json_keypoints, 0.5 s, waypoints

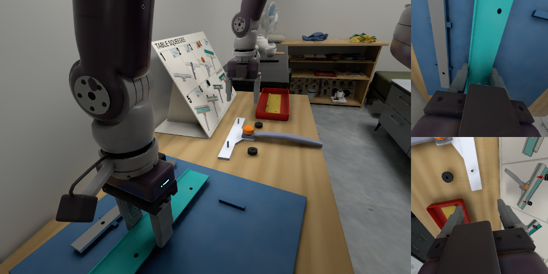R 470 -259 71, 0 0 -100, 99 15 0, 80. L 450 267 32, 1 0 -100, -100 4 -1, 50. Base. Camera 261 425 314, 40 -78 -48, -90 -44 -4
{"right": {"points": [470.4, -258.8, 190.7, 420.4, -266.1, 70.9, 519.4, -251.6, 70.5]}, "left": {"points": [449.5, 266.9, 152.4, 415.3, 268.2, 32.2, 485.6, 265.6, 32.7]}, "base": [0.0, 0.0, 0.000]}

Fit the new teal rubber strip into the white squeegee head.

{"right": {"points": [470.3, -259.1, 190.2, 420.3, -266.2, 70.5, 519.3, -251.6, 70.0]}, "left": {"points": [436.6, 202.2, 180.3, 406.9, 198.7, 60.0, 469.2, 204.5, 60.7]}}
